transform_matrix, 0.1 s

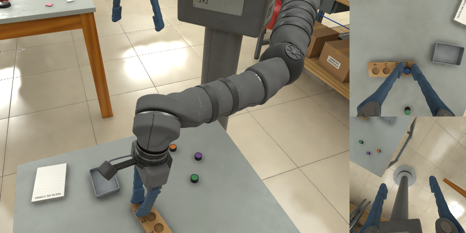R 399 -115 296, 0 0 -100, 5 -100 0, 124. L 734 102 27, 17 -12 -98, -59 -81 0, 20. Camera 1003 340 602, -66 -37 -66, -49 87 0
right matrix: 0.999 0.052 -0.001 0.399 0.052 -0.999 0.001 -0.115 -0.001 -0.001 -1.000 0.296; gripper: 0.124
left matrix: 0.789 -0.591 0.168 0.734 -0.578 -0.807 -0.123 0.102 0.208 0.000 -0.978 0.027; gripper: 0.020

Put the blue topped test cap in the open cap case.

left matrix: 0.789 -0.592 0.167 0.734 -0.578 -0.806 -0.124 0.096 0.208 0.001 -0.978 0.049; gripper: 0.018
